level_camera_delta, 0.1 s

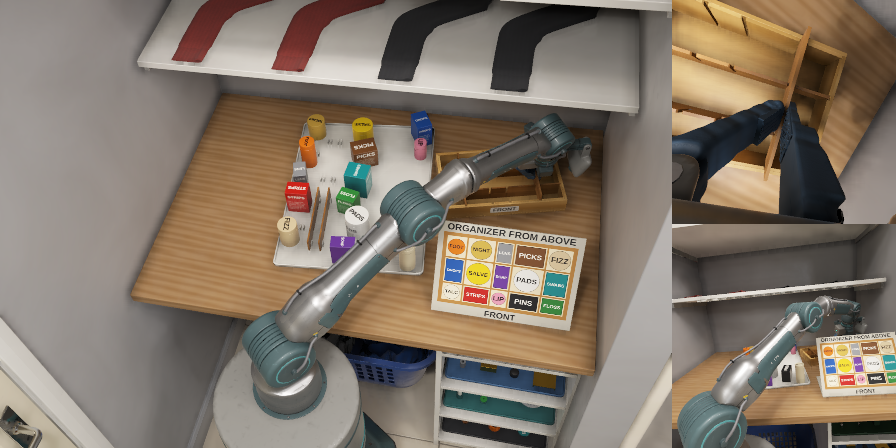R 372 1469 1253, 3 93 37, 100 -4 3, 3. Base. Camera 1526, -7 79 61, 100 9 0

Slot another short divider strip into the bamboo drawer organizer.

R500506501500500500497 B500500500
